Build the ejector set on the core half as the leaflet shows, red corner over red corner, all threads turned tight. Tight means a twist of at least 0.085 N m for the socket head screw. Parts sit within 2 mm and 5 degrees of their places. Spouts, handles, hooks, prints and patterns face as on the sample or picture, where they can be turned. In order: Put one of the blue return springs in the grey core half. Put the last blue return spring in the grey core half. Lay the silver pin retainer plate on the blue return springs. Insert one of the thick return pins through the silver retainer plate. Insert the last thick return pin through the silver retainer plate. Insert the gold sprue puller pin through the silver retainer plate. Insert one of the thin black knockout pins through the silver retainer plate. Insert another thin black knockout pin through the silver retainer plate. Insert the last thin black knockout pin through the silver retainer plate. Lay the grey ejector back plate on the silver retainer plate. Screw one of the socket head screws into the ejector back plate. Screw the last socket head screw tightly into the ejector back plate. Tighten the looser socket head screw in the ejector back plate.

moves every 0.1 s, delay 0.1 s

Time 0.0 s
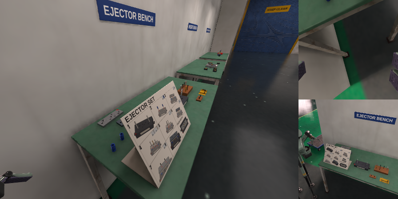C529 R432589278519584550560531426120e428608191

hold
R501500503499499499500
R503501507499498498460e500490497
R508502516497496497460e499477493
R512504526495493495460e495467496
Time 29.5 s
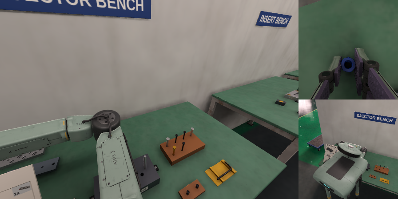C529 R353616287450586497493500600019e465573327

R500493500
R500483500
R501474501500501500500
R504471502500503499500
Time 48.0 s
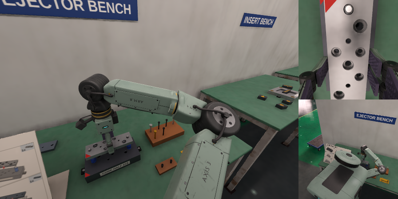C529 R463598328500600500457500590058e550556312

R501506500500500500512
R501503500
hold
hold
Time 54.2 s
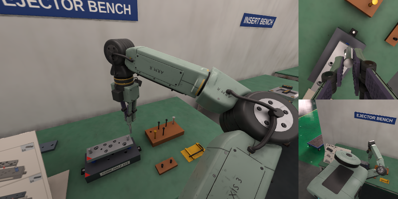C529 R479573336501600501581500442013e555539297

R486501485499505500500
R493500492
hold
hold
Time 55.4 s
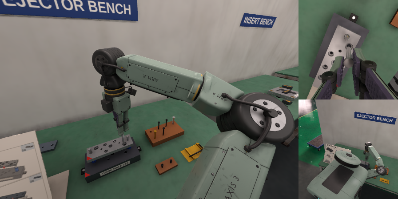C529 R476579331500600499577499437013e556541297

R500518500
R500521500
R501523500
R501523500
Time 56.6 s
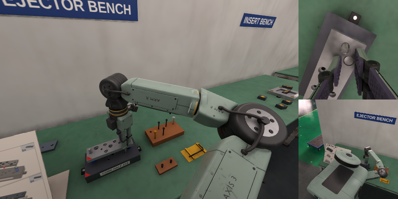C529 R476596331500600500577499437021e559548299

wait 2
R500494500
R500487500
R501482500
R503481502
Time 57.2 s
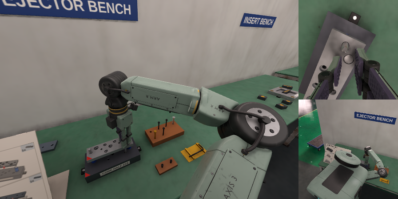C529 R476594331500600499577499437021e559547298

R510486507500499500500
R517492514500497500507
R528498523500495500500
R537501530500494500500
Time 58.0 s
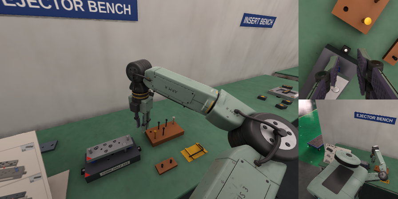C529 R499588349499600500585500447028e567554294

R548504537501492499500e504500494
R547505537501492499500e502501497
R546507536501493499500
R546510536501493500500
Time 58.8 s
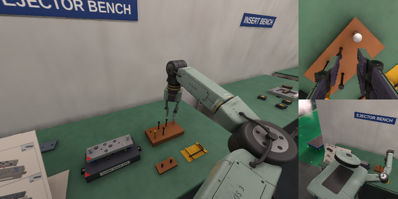C529 R536595377499600499593500464028e567559296

R509503509
hold
hold
hold
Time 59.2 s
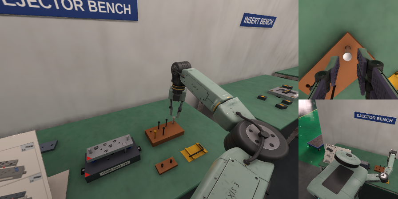C529 R539596380500600500594500466028e566559297

R500503500
R499507501
R499511501
R499513501500499500482
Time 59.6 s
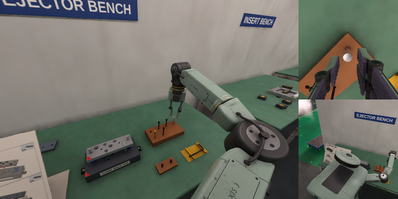C529 R539598380500600500594500466028e567560297

R500511500
R500507500
hold
hold
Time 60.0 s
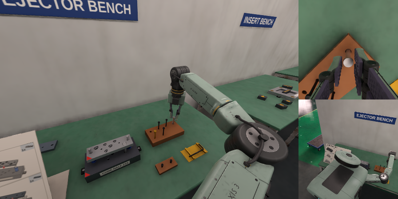C529 R539601380500600500594500467014e567562297

hold
R500492500500500500496
R499482500500500500505
R499468500
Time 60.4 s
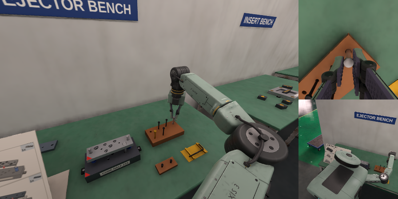C529 R539600380500600500594500467014e567560297

R498459499
R493455495
R484459490500498500500
R472470483500496500500
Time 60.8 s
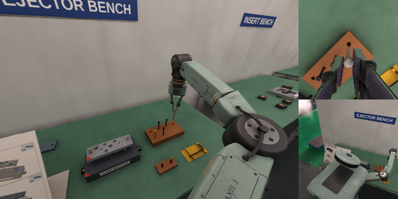C529 R537583379500600500594500467014e563552298

R462479477500495500500
R456487472499495500500
R451490469499494500500
R449492468499494501500e497495501
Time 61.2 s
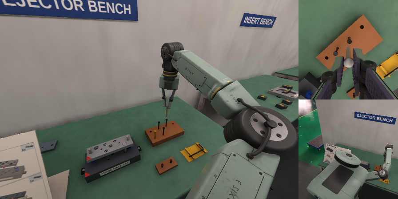C529 R521575369500600501596500474014e562547296

R449493468499493501500
R449494468499494501500
R448496468499494500500
R448498467500494500500
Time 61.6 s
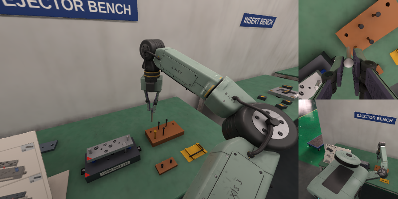C529 R501573356500600500598500482014e559544297

R448499467500494501500
R449500468499495501500
R449501468499495501500
R448501468499495501500
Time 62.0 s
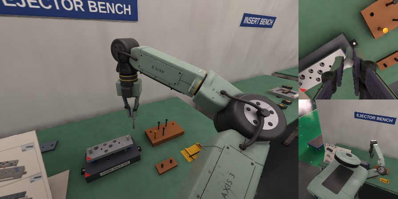C529 R480572343500600500599500490014e552540300

R449501469500495501500e474498520
R453501471500495501500e472505525
R458502474499495501500e473502521
R467500479499496500500e478498514
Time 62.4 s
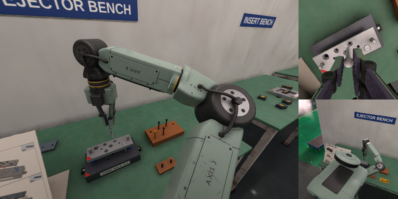C529 R460572331500600500600500497014e541539308

R478500486500498500500e483501511
R490500494e492505508
hold
R500500500
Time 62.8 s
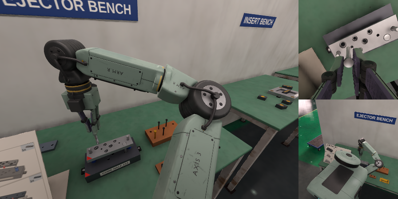C529 R452573326500600500600500500014e537539312

hold
R499501500
R496504500
R493508500
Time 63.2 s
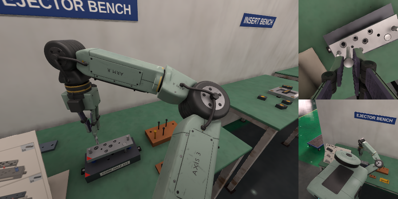C529 R452573326500600500600500500014e536540312

R492513500
R493515500
R495515500
R498515500
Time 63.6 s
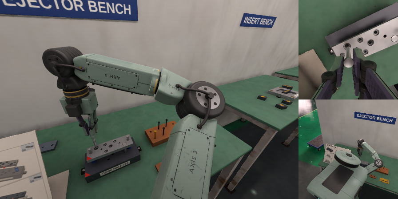C529 R449578326500600500600500500014e535540313

R500518500
R500521501
R500524501
R499524500
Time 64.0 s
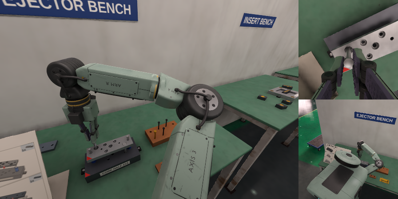C529 R448585326500600500600500500014e536543315

R500521500
R500517500
R500512500
R500509500500500500510
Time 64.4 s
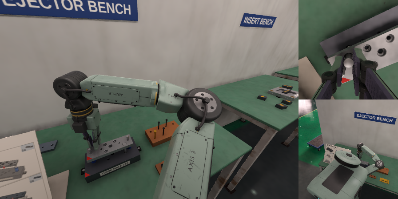C529 R448595326500600500600500500014e537547316

R500505500500500500507
hold
hold
hold
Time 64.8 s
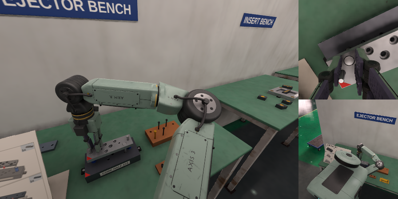C529 R448596326500600500600500500021e537547316

hold
hold
R500493500
R500486500
R501481500
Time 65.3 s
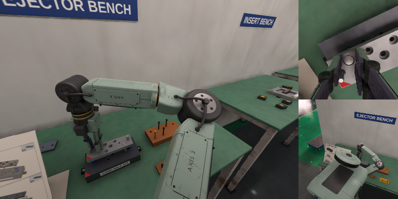C529 R448595326500600500600500500021e537547316

R503481502
R511486505500499500500
R521493510500499500505
R534498515500498500500e527514491
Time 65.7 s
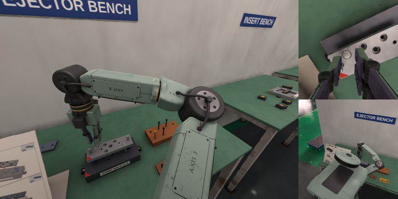C529 R451588327500600500600500501021e540545313

R545501520500498500500
R552502522500498500500
R555503524500498500500
R555503524500498500500
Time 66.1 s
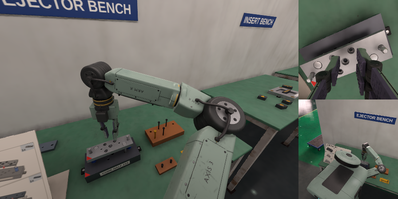C529 R470588335499600500600501503026e554553307

R553504524500498499500e529503473
R554507523500498499500e526501472
R553509523500498499500e523499472
R550513522500498500500e520500474
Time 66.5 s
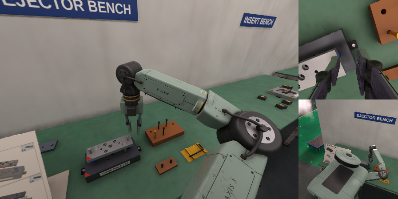C529 R492590345499600500600501506026e566555296

R544513519501498499500
R533511514501498499500
R523508510
R511504505
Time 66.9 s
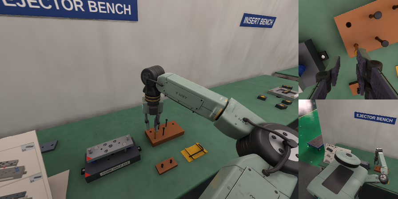C529 R509595352499600500600501509026e571557290

hold
R500500500
hold
hold
hold
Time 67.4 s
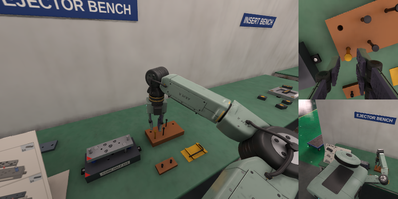C529 R511596353500600500600500509026e571557290

hold
R499500501
hold
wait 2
R500503499
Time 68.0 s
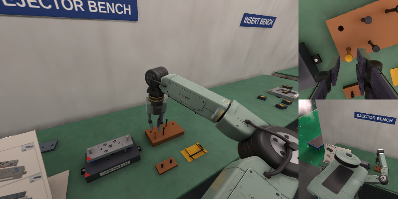C529 R510596353500600500600500509026e571557290

R500506499
R500511499
R500513499500500500483
R500511499
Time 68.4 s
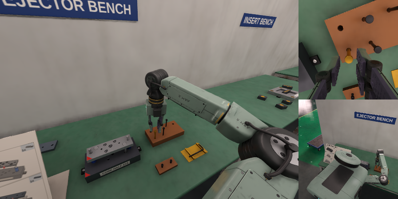C529 R510599353500600500600500509026e571558290

R500506500
hold
R500501500
hold
